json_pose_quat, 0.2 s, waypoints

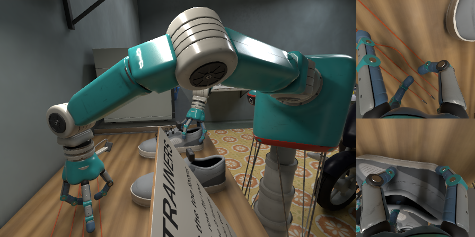R 369 172 54, 9 39 -92, -99 16 -3, 92, tips 0 -57 123, 59 0 124, 0 48 123, -54 0 123. L 454 610 47, 0 1 -100, -59 -81 -1, 16, tips 0 15 111, 96 0 108, 0 -15 111, -96 0 108. Base. Camera 100 817 364, 43 -85 -30, -89 -45 -3
{"right": {"position": [0.369, 0.172, 0.054], "rotation": [0.165, -0.635, 0.745, 0.122], "gripper": 0.092, "thumb": [0.000, -0.057, 0.123], "index": [0.059, 0.000, 0.124], "middle": [0.000, 0.048, 0.123], "ring": [-0.054, 0.000, 0.123]}, "left": {"position": [0.454, 0.610, 0.047], "rotation": [0.005, -0.950, 0.312, 0.004], "gripper": 0.016, "thumb": [0.000, 0.015, 0.111], "index": [0.096, 0.000, 0.108], "middle": [0.000, -0.015, 0.111], "ring": [-0.096, 0.000, 0.108]}, "base": [0.000, 0.000, 0.000]}

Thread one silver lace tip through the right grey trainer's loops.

{"right": {"position": [0.370, 0.172, 0.053], "rotation": [0.163, -0.635, 0.744, 0.125], "gripper": 0.077, "thumb": [0.000, -0.021, 0.117], "index": [0.009, 0.000, 0.114], "middle": [0.000, 0.002, 0.107], "ring": [-0.005, 0.000, 0.110]}, "left": {"position": [0.455, 0.606, 0.040]}, "base": [0.000, 0.000, -0.001]}
